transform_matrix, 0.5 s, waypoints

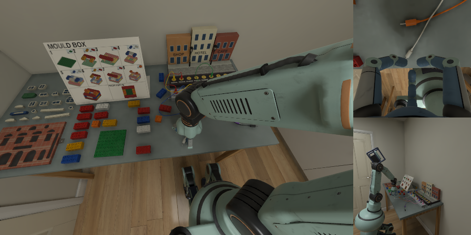R 231 134 62, 0 0 -100, -52 -85 0, 23, tips 0 -19 133, 17 9 133, -17 10 132. Base. Camera 51 202 552, 49 -6 -87, -12 -99 0
matrix: 0.852 -0.523 -0.003 0.231 -0.523 -0.852 -0.003 0.134 -0.001 0.004 -1.000 0.062; gripper: 0.023; thumb: 0.000 -0.019 0.133; index: 0.017 0.009 0.133; middle: -0.017 0.010 0.132
base: 0.000 0.000 0.000

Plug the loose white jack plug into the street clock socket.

matrix: 0.833 -0.553 -0.004 0.234 -0.553 -0.833 -0.003 0.135 -0.002 0.005 -1.000 -0.002; thumb: 0.000 -0.020 0.133
